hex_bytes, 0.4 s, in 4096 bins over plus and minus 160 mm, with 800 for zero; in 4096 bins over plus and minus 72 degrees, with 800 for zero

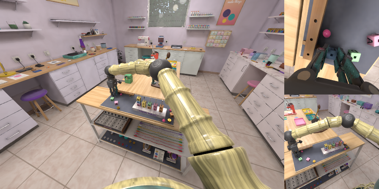R -270 535 757, 0 100 -1, -28 -1 -96, 27. Base. Head -12 36. Camera 578, 0 59 81, 100 0 0

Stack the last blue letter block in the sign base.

A6B8BF5CE80080380FFF2800800800800800
